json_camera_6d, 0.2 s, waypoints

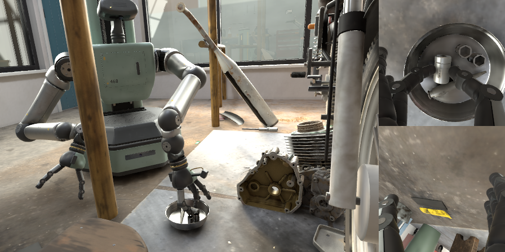R -477 238 976, -27 93 -26, 85 35 38, 126, tips 0 -75 145, 23 74 147, 0 74 147, -23 74 147. L 10 280 896, 28 95 12, -51 25 -82, 17, tips 0 19 145, 23 -82 144, 0 -16 146, -23 -81 144. Camera 548, -6 -96 -26
{"right": {"position": [-0.477, 0.238, 0.976], "rotation": [-0.445, 0.121, 0.887, 0.854, 0.354, 0.381], "gripper": 0.126, "thumb": [0.000, -0.075, 0.145], "index": [0.023, 0.074, 0.147], "middle": [0.000, 0.074, 0.147], "ring": [-0.023, 0.074, 0.147]}, "left": {"position": [0.010, 0.280, 0.896], "rotation": [0.813, -0.168, -0.557, -0.510, 0.252, -0.822], "gripper": 0.017, "thumb": [0.000, 0.019, 0.145], "index": [0.023, -0.082, 0.144], "middle": [0.000, -0.016, 0.146], "ring": [-0.023, -0.081, 0.144]}}

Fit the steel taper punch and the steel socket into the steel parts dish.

{"right": {"position": [-0.477, 0.238, 0.976], "rotation": [-0.446, 0.121, 0.887, 0.854, 0.355, 0.381], "gripper": 0.126, "thumb": [0.000, -0.075, 0.145], "index": [0.023, 0.074, 0.147], "middle": [0.000, 0.074, 0.147], "ring": [-0.023, 0.074, 0.147]}, "left": {"position": [0.009, 0.277, 0.896], "rotation": [0.813, -0.168, -0.557, -0.511, 0.252, -0.822], "gripper": 0.003, "thumb": [0.000, 0.018, 0.144], "index": [0.023, -0.081, 0.144], "middle": [0.000, -0.015, 0.146], "ring": [-0.023, -0.081, 0.144]}}
